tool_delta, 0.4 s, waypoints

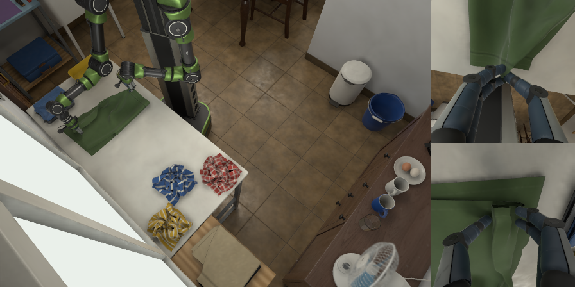R -896 1553 828, -20 97 16, -78 -26 57, 41, tips 0 -29 146, 12 29 147, -12 28 147. L -564 1460 1055, 0 100 0, -82 0 58, 0, tips 0 8 146, 12 -4 148, -12 -3 147. Base. Camera 1827, -3 91 42, 100 3 0

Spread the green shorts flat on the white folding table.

R501523507500500500499t500500500i500500500m500500500 L500500500t500474484i500523487m500522487 B500500500
